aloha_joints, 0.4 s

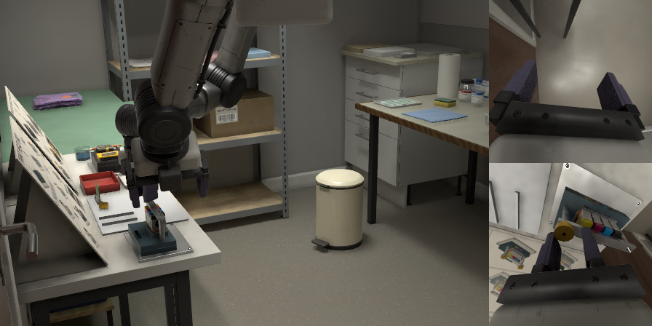R joints 19 16 -64 96 24 -90 4, 334 -29 110, 0 0 -100, -85 52 0, 34. L joints 15 101 -80 128 -63 15 -87, 182 395 274, 12 -54 -83, -96 -29 5, 94. Torso joints 776. Base. Camera -18 1306 601, 8 -95 -30, -100 -7 -4
[0.269, 1.760, -1.395, 2.231, -1.094, 0.262, -1.518, 1.00, 0.326, 0.283, -1.112, 1.679, 0.415, -1.572, 0.068, 0.37, 0.776, 0.000, 0.000, 0.000]

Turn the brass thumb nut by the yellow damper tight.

[0.270, 1.762, -1.395, 2.231, -1.091, 0.263, -1.520, 1.00, 0.317, 0.363, -1.110, 1.736, 0.444, -1.551, 0.065, 0.35, 0.776, 0.000, 0.000, 0.000]
